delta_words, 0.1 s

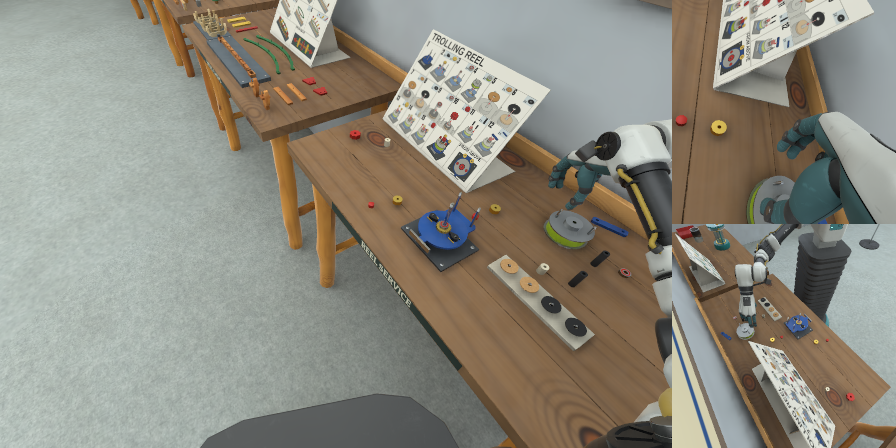R 503 500 506, 0 100 -4, 3 4 100, 54, tips 15 13 124, 23 81 125, 6 81 126, -10 40 66, -21 39 60. Base. Camera 1483, 0 77 64, 100 0 0

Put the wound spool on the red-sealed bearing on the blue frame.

R right 36 down 14 near 4 tipaway 1 cw 9 open 1t500499500i500501500m500500500r500500500l500500500 B500500500
